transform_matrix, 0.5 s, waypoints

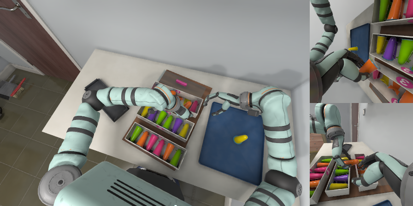R 516 -151 204, -47 45 -76, 64 77 6, 37, tips 13 15 105, 18 64 105, 3 64 105. L 500 -49 159, 57 -5 -82, 38 90 21, 23, tips 13 -21 104, 18 -57 105, 4 -56 105. Base. Camera 237 -29 760, 39 17 -91, 31 -95 -5
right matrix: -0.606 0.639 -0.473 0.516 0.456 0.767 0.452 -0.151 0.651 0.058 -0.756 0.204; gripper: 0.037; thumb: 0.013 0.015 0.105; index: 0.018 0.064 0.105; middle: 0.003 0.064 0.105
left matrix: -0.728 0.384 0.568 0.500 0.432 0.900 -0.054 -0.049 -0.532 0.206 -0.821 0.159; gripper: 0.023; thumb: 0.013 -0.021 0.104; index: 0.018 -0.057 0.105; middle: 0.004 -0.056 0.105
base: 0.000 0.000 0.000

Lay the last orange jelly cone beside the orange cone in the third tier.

right matrix: -0.864 0.490 -0.114 0.488 0.482 0.872 0.088 -0.315 0.143 0.022 -0.990 0.131
left matrix: -0.981 0.142 0.131 0.576 0.169 0.960 0.222 -0.024 -0.095 0.240 -0.966 0.119; gripper: 0.008; thumb: 0.014 -0.032 0.101; index: 0.017 -0.049 0.103; middle: 0.004 -0.052 0.104
